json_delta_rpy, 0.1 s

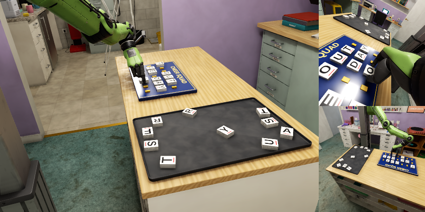R 425 -494 918, -2 -19 -98, -100 8 0, 15, tips 15 26 124, 15 68 125, 7 44 63, -10 43 56. Base. Camera -600 -302 1344, 85 -21 -48, -28 -96 -7

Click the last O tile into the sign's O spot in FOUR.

{"arm": {"position": {"x": 0.0, "y": -0.1, "z": -1.2}, "grip": 0.14, "thumb": {"thumb_x": 0.0, "thumb_y": -5.1, "thumb_z": 1.0}, "index": {"index_x": -0.2, "index_y": 5.1, "index_z": 1.0}, "ring": {"ring_x": 0.0, "ring_y": -1.8, "ring_z": -0.1}}}
